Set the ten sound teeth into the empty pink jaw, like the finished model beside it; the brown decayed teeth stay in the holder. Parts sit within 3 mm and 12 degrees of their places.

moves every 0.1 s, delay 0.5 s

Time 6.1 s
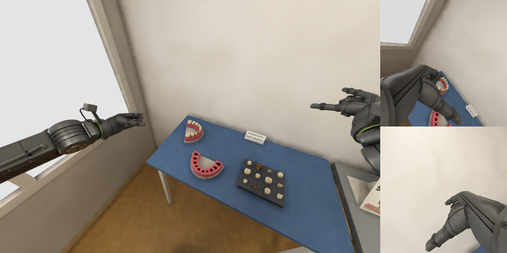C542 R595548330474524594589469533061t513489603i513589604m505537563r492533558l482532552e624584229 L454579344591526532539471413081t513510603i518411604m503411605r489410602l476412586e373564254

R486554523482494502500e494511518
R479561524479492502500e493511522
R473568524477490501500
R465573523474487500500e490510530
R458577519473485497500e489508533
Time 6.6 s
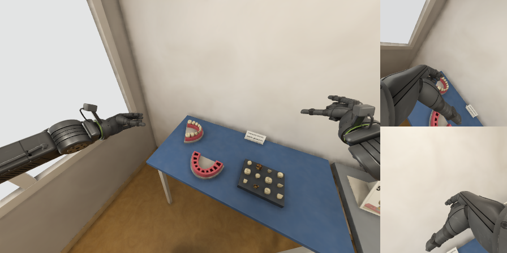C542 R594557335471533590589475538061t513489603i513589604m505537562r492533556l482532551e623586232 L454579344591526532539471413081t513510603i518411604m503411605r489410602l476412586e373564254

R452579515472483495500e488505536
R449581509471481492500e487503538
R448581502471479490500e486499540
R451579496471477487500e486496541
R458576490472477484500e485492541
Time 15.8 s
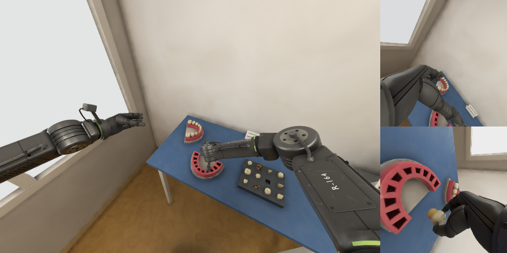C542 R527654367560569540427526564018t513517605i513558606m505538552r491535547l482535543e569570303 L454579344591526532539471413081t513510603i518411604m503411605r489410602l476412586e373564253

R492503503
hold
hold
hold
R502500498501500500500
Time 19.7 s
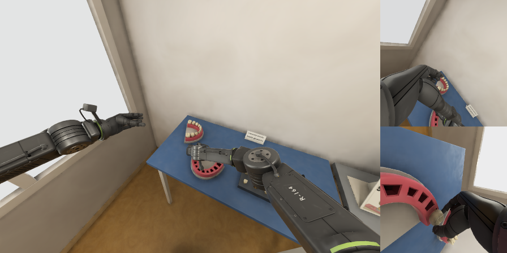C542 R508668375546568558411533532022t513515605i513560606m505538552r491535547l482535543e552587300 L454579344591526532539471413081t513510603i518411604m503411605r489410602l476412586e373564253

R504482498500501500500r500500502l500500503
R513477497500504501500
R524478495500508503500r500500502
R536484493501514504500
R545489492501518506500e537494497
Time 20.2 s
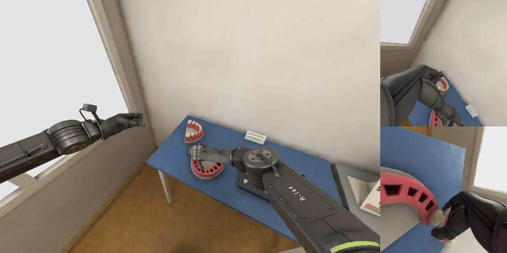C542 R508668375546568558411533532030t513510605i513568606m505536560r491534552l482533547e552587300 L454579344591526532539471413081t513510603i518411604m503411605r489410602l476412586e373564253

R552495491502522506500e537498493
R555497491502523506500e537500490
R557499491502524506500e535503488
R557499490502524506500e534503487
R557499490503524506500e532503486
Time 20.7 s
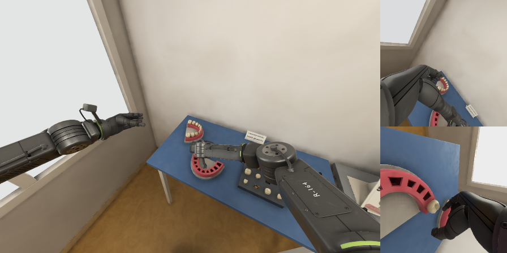C542 R515661374548569554413530539029t513510605i513568605m505536562r491534555l482533550e562582301 L454579344591526532539471413081t513510603i518411604m503411605r489410602l476412586e373564253

R557499490504523506500e531503485
R558499490504523505500e529502484
R558499490504524505500e526502484
R557499491505524504500e524503483
R557500491505524504500e521503485
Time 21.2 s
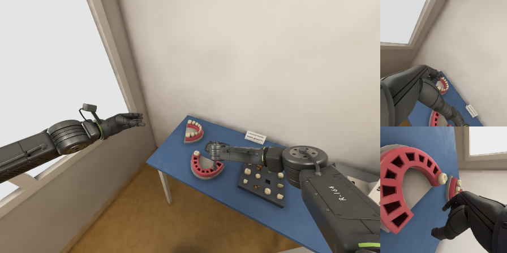C542 R538659370557573538429521567029t513510605i513568605m505536562r491534555l482533550e578582297 L454579344591526532539471413081t513510603i518411604m503411605r489410602l476412586e373564253

R556503491505524504500e518504485
R554506491505523504500e514505487
R547512491506522503500e507509490
R540516493506521502500
R527518495504516501500
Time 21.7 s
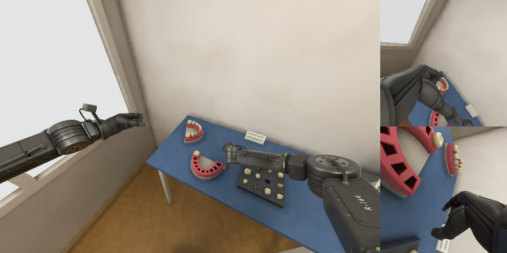C542 R562660366561576521455512588029t513510605i513568605m505536562r491534555l482533550e591583290 L454579344591526532539471413081t513510603i518411604m503411605r489410602l476412586e373564253

R516516497503511501500
R507511498
R502505498
hold
hold
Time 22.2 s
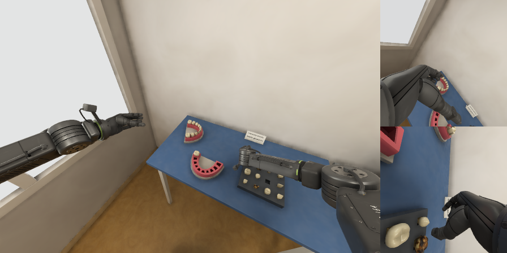C542 R584663362562578506487503599029t513510605i513568605m505536562r491534555l482533550e597586284 L454579344591526532539471413081t513510603i518411604m503411605r489410602l476412586e373564254

hold
hold
hold
R500500500
hold
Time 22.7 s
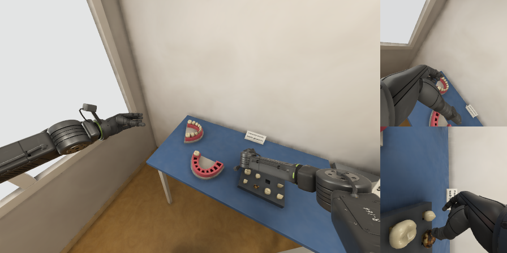C542 R588668361561579502496500600029t513510605i513568605m505536562r491534555l482533550e595589284 L454579344591526532539471413081t513510603i518411604m503411605r489410602l476412586e373564253

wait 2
R500506499500501500500t500503500i500497500
R500513499t500505500i500495500
R499518499i500495500
R499517499t500505500i500495500
R500513498t500504500i500495500
R500508499t500504500i500495500
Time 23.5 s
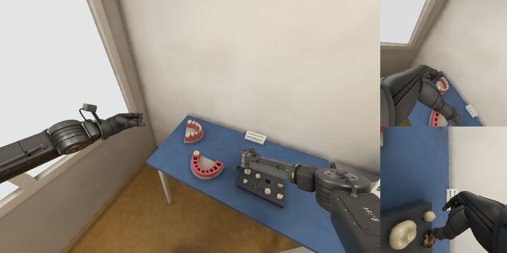C542 R588668362561579502496500600029t513510605i513568605m505536562r491534555l482533550e595589284 L454579344591526532539471413081t513510603i518411604m503411605r489410602l476412586e373564254

R501505499t500504500i500495500
Rt499504500i500495500
Rt499505500i500494500
Rt499505500i500494500
Rt500505500i500494500
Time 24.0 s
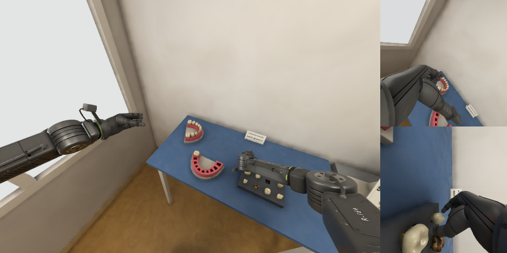C542 R588674362562579502497500600020t513516605i513561605m505536562r491534555l482533550e591593285 L454579344591526532539471413081t513510603i518411604m503411605r489410602l476412586e373564253

Rt501504499i501496499
Rt501508498i501491497m500500498r500500498l501500498
R501498499t501509497i501490496m500500497
R500492499t501511497i502489497r500500497
R500483498m500500497l501500498
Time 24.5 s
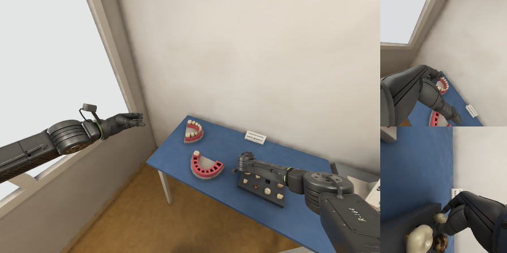C542 R588676362562579502497500600011t512522605i513554606m505536562r491534555l482533550e590594285 L454579344591526532539471413081t513510603i518411604m503411605r489410602l476412586e373564254

R500475498r500500498
R500470498500498500500m500500497r500500498l500500498e515482501
R496470499500494500500
R492471498500489500500m500500497r500500498l500500498
R486474497500484500500
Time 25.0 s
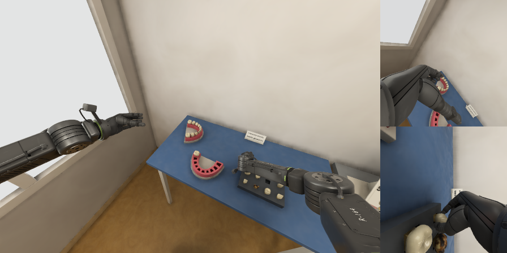C542 R588675362562579502497500600009t513522604i513552605m505536560r492534553l482533548e591594285 L454579344591526532539471413081t513510603i518411604m503411605r489410602l476412586e373564253

R481475497500480500500m500500498r500501498l500501498
R475479496500477500500
R471482496500476500500
R468488496500475500500m500501499r500501499l500501499
R467493497500475500500e503492501
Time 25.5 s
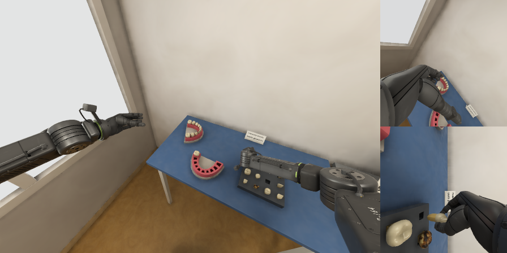C542 R586664361561579505491500600009t513523604i513553606m505536556r492534550l482533545e598587284 L454579344591526532539471413081t513510603i518411604m503411605r489410602l476412586e373564254

R466497497500475500500
R466499497500476501500
R465499496500476501500r500501499
R466500496500476501500
R466500496500475500500
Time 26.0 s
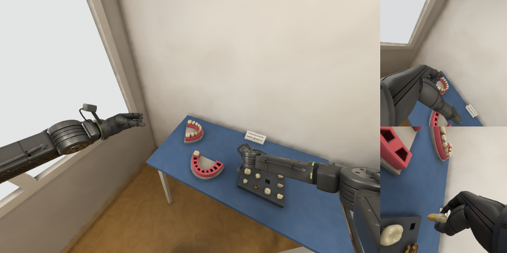C542 R575655361557578525459500591009t513523604i513553606m505537554r492535548l482534543e604581281 L454579344591526532539471413081t513510603i518411604m503411605r489410602l476412586e373564254

R466500497500475500500
R466499498500475501500
R466499498500476501500
R467499497500476501500
R467499497500476500500
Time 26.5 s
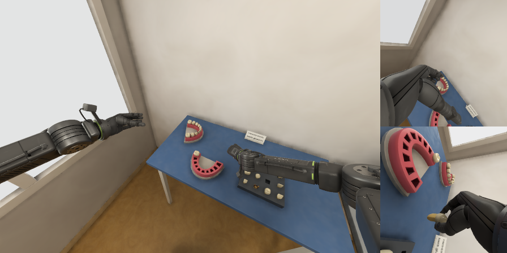C542 R560654361544579544430500571010t512523604i513553606m505537553r492536547l482535543e604579282 L454579344591526532539471413081t513510603i518411604m503411605r489410602l476412586e373564254

R467499497500475500500
R467499498500475500500
R466499498500475500500
R466499498500475501500
R467499498500476501500
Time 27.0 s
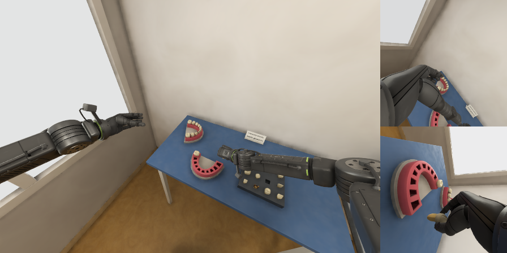C542 R545655360525579556409500541010t512523604i513553606m505537553r492536547l482535543e601577285 L454579344591526532539471413081t513510603i518411604m503411605r489410602l476412586e373564254

R467500498500476500500t502511498
R468500498500476500500
R470500499500475500500
R474501499500475500500e470505512
R477502499500476500500e470508510
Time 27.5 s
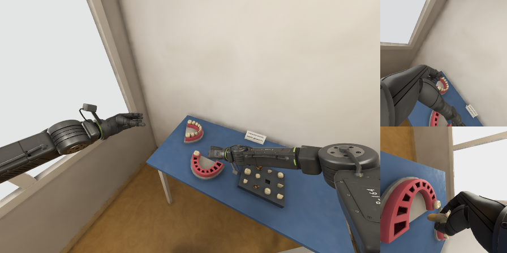C542 R529655360503579562400500505010t512523604i513553606m505537553r492536547l482535543e593573293 L454579344591526532539471413081t513510603i518411604m503411605r489410602l476412586e373564254

R481503498499477500500
R484503498500479500500
R489503499500484500500
R492504499500490500500
R496503499500495500500
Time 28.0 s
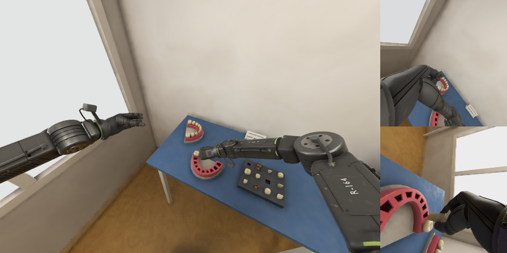C542 R515655360480578559405500469010t513523605i513553606m505537553r492536547l482535543e581571299 L454579344591526532539471413081t513510603i518411604m503411605r489410602l476412586e373564253

hold
hold
hold
hold
hold
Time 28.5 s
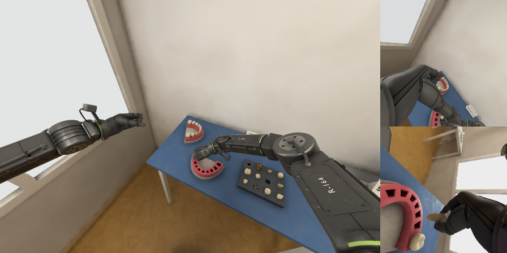C542 R508657359465579551417500444010t513523605i513553606m505537553r492536547l482535543e570575302 L454579344591526532539471413081t513510603i518411604m503411605r489410602l476412586e373564253

R501504499
R502510499500501501500
R502515499
R502518499
R501518499e490523494
R500518499e488523494
R501516499
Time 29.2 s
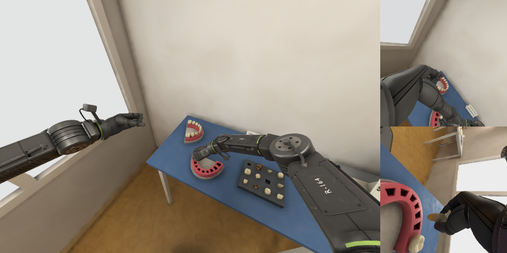C542 R507657360464579550418500442010t513523605i513553606m505537553r492536547l482535543e569576302 L454579344591526532539471413081t513510603i518411604m503411605r489410602l476412586e373564253

R501514498
R501511498
R501509498
R501506499
R501504499
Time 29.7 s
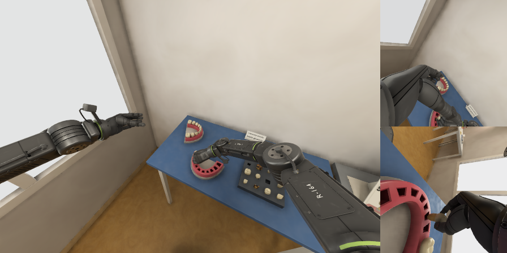C542 R507665360464578550418499443010t513523605i513553606m505537553r492536547l482535543e566584300 L454579344591526532539471413081t513510603i518411604m503411605r489410602l476412586e373564253

hold
hold
hold
hold
hold
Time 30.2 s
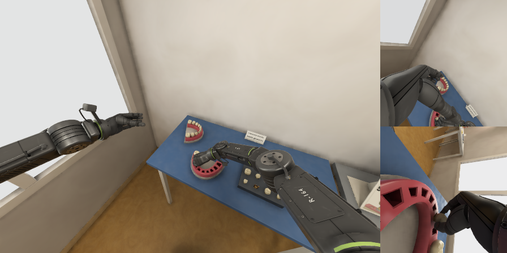C542 R507670360464578550418499443010t513523605i513553606m505537553r492536547l482535543e562589298 L454579344591526532539471413081t513510603i518411604m503411605r489410602l476412586e373564253

hold
R501498498
R502498497
hold
hold
hold
